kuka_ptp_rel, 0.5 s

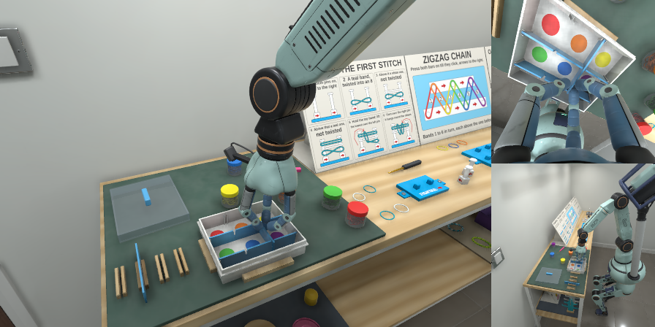R joints -20 3 127 -1 37 109, 323 134 68, 2 7 -100, 1 -100 -7, 9, tips 0 -13 147, 10 7 146, -10 7 146. Torso joints 161. Base. Camera -40 334 440, 79 -35 -51, -41 -91 0

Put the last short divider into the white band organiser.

PTP_REL {A1 -16.54, A2 6.27, A3 -11.25, A4 -6.48, A5 7.79, A6 20.81}
GRIP(11.4)
SET_index({index_x 1.0, index_y 0.0, index_z 1.0})
SET_middle({middle_x -1.1, middle_y -0.6, middle_z 1.1})
